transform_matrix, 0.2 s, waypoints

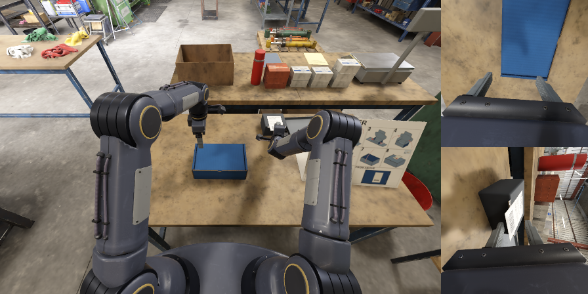R 719 -301 87, 91 -26 -33, 34 0 94, 43. L 577 80 176, 3 0 -100, -100 1 -3, 90. Base. Head 0 50. Camera 51 -1 736, 64 0 -77, 0 -100 0
right matrix: 0.243 0.342 0.907 0.719 0.965 0.004 -0.261 -0.301 -0.093 0.940 -0.330 0.087; gripper: 0.043
left matrix: -0.011 -0.999 0.032 0.577 -1.000 0.011 -0.002 0.080 0.001 -0.032 -0.999 0.176; gripper: 0.090
base: 0.000 0.000 0.000
head: -0.002 0.873

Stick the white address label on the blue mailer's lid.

right matrix: 0.244 0.345 0.906 0.719 0.966 0.000 -0.260 -0.301 -0.090 0.939 -0.333 0.088; gripper: 0.010
left matrix: -0.012 -0.999 0.032 0.577 -1.000 0.011 -0.001 0.080 0.001 -0.032 -0.999 0.175
base: 0.000 0.000 0.001
